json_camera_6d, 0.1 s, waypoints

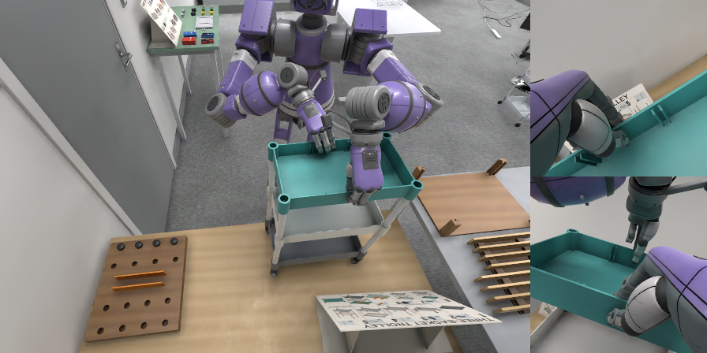R 187 -89 749, 42 72 55, 13 56 -82, 0, tips 15 39 124, 21 51 126, 4 51 125, -13 48 121. L 208 47 634, -1 58 81, -13 -81 57, 0, tips 15 -42 123, 19 -54 124, 7 -54 125, -10 -43 55. Base. Camera 989, 0 -63 -77
{"right": {"position": [0.187, -0.089, 0.749], "rotation": [0.897, -0.420, -0.141, 0.132, 0.557, -0.820], "gripper": 0.000, "thumb": [0.015, 0.039, 0.124], "index": [0.021, 0.051, 0.126], "middle": [0.004, 0.051, 0.125], "ring": [-0.013, 0.048, 0.121]}, "left": {"position": [0.208, 0.047, 0.634], "rotation": [-0.992, 0.097, -0.085, -0.129, -0.808, 0.575], "gripper": 0.000, "thumb": [0.015, -0.042, 0.123], "index": [0.019, -0.054, 0.124], "middle": [0.007, -0.054, 0.125], "ring": [-0.010, -0.043, 0.055]}, "base": [0.000, 0.000, 0.000]}

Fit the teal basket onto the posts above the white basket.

{"right": {"position": [0.181, -0.087, 0.749], "rotation": [0.895, -0.424, -0.139, 0.130, 0.546, -0.828], "gripper": 0.000, "thumb": [0.017, 0.076, 0.104], "index": [0.017, 0.018, 0.106], "middle": [0.004, 0.049, 0.124], "ring": [-0.011, 0.040, 0.117]}, "left": {"position": [0.202, 0.048, 0.635], "rotation": [-0.991, 0.102, -0.091, -0.135, -0.811, 0.569], "gripper": 0.000, "thumb": [0.020, -0.079, 0.100], "index": [0.019, -0.037, 0.115], "middle": [0.004, -0.034, 0.113], "ring": [-0.010, -0.043, 0.055]}, "base": [0.000, -0.001, 0.000]}
